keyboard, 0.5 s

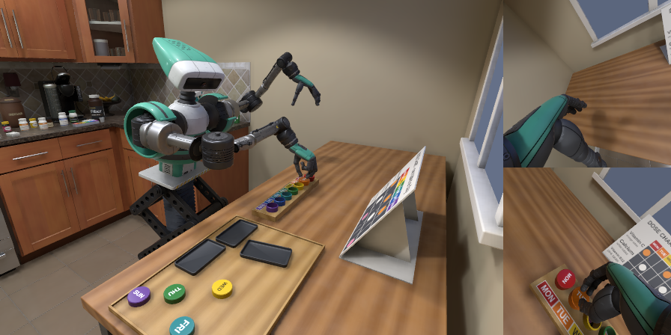R 212 401 1023, 0 100 0, 97 0 -24, 11, tips 15 34 123, 23 60 124, 6 60 124, -10 40 65, -21 39 59. L 258 155 1334, 1 100 0, -100 1 1, 96, tips 15 12 123, 21 -106 124, 4 -106 125, -13 -107 122, -28 -104 102. Base. Camera 464, 0 34 94, 100 0 0

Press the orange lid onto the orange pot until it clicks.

R> a1 f18 z7 thumb 1 1 0 index 0 1 0 middle -1 0 0 ring 1 0 0 little -1 0 0
